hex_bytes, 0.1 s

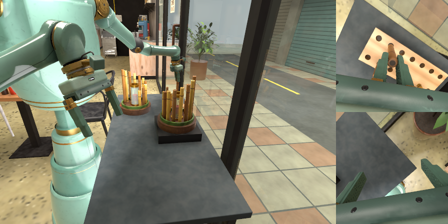R -158 234 419, 37 91 -15, -38 0 -93, 110. L 86 391 1358, 16 98 9, 47 0 -88, 16. Base. Camera 567, 1 44 90, 100 -3 0

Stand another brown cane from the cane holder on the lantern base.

80080080080080080000079E81E7BE800800800FEF800800800
